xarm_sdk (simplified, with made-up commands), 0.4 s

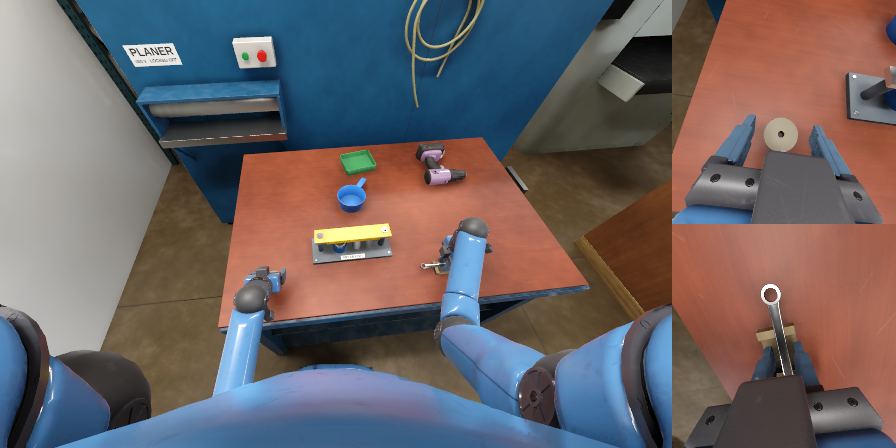R 498 -396 24, 0 0 -100, 100 8 0, 28. L 438 217 75, 64 5 -77, 8 -100 0, 78. Base. Head 0 55. Camera 102 0 845, 57 0 -82, 0 -100 0
right.set_servo_cartesian([498.0, -396.0, 24.2, 180.0, -0.2, 94.5])
right.set_gripper_position(253)
left.set_servo_cartesian([438.3, 216.7, 75.4, -179.7, -39.9, 4.1])
left.set_gripper_position(701)
base.move(0.0, 0.0, 0.0)
head.move(-0.1, 55.1)

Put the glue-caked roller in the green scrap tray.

right.set_servo_cartesian([498.4, -396.4, 86.8, 180.0, -0.2, 94.5])
left.set_servo_cartesian([437.8, 216.5, 39.9, -179.7, -39.9, 4.1])
base.move(-0.1, 0.0, 0.0)
